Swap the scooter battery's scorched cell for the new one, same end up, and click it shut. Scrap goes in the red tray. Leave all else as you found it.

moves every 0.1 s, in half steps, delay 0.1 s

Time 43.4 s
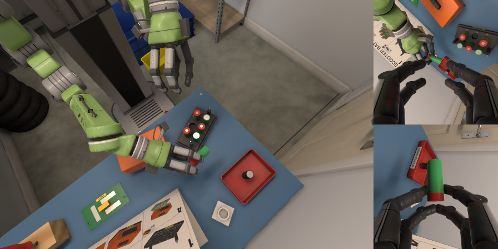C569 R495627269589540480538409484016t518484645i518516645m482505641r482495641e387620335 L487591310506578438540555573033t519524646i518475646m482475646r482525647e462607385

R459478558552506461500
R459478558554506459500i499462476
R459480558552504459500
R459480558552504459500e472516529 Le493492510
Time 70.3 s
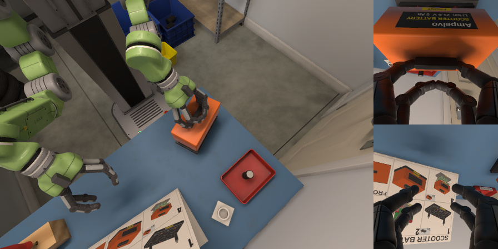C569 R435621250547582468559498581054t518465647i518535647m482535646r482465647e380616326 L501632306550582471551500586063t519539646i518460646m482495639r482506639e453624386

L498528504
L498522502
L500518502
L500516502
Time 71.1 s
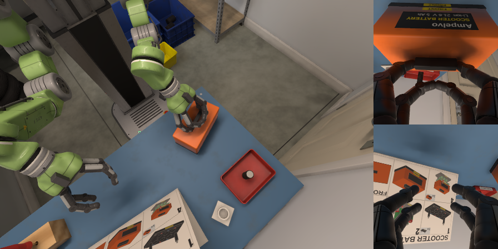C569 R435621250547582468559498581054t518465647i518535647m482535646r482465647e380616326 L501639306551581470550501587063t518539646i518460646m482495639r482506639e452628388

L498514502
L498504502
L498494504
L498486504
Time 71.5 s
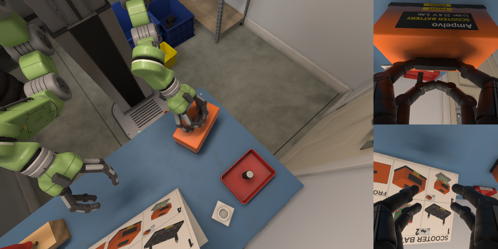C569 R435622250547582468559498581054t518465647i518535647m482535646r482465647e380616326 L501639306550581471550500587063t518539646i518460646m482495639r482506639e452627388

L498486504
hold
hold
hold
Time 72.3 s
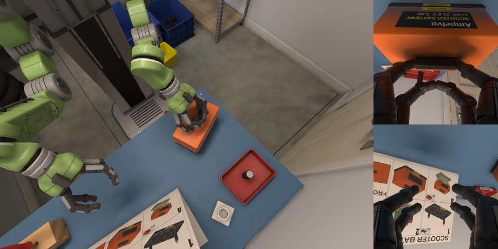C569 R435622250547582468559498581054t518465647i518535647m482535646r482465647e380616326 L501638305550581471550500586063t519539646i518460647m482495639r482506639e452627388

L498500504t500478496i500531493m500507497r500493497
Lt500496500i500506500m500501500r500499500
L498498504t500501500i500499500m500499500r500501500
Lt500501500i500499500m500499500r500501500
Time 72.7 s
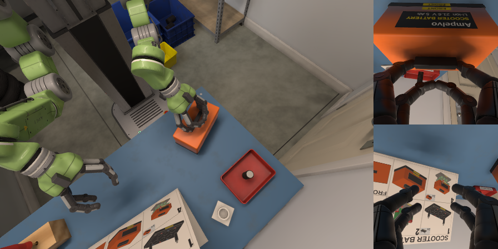C569 R435621250547582468559498581054t518465647i518535647m482535646r482465647e380616326 L501638306550581470550500586067t519540647i518458647m482494640r482507640e452627388

L498500502t500501500i500499500m500499500r500501500
Lt500502500i500499500m500498500r500502500
Lt500507500i500493500m500486503r500514503
Lt499514500i500488500m500471506r500529506
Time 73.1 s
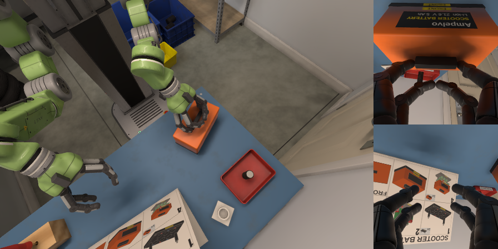C569 R435621250547582468559498581054t518465647i518535647m482535646r482465647e380616326 L501638306550581470550500586070t519543647i518457647m482492640r482509640e452627388

L498492504t499514500i500486500m500462506r500537506
L496472504t500507500i500492500m500470504r500529504
L487452509t500500499i500498500m500482501r500518501
L467442522t500497500i500502500m500492500
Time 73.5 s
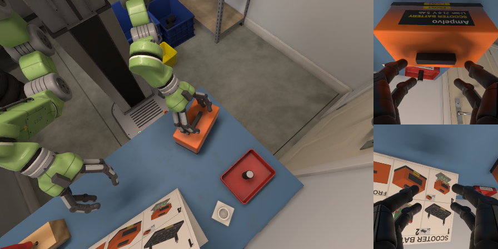C569 R435621250547582468559498581054t518465647i518535647m482535646r482465647e380616326 L501634306550581470550500586097t518556647i518444647m482455647r482545647e452626387

L446438533t500496500i500504499
L432432540i500504500
L432434540t500498500i500503500r500501500
L448448531t500499500i500502500
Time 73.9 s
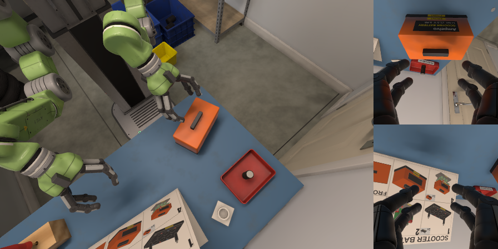C569 R435621250547582468559498581054t518465647i518535647m482535646r482465647e380616326 L487619314550581470551501586088t518552646i518448647m482450647r482550647e447619390

L469468518
L485486509
hold
L500500502
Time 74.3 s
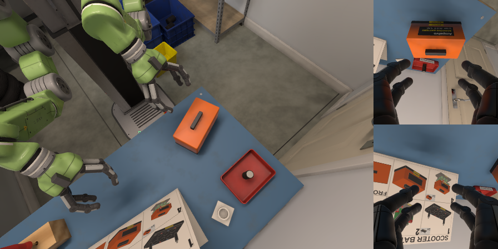C569 R435622250547582468559498581054t518465647i518535647m482535646r482465647e380616326 L483615316550581470550500586087t518551646i518449647m482450647r482550647e446616391

hold
hold
hold
hold
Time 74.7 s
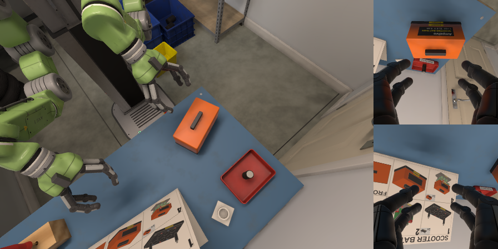C569 R435621250547582468559498581054t518465647i518535647m482535646r482465647e380616326 L483615316550581471550500586087t518551646i518449647m482450647r482550647e446616391

hold
hold
hold
hold
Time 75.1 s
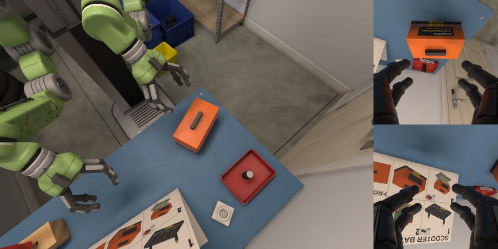C569 R435621250547582468559498581054t518465647i518535647m482535646r482465647e380616326 L483615316550581471550500586087t518551646i518449647m482450647r482550647e446616391

done
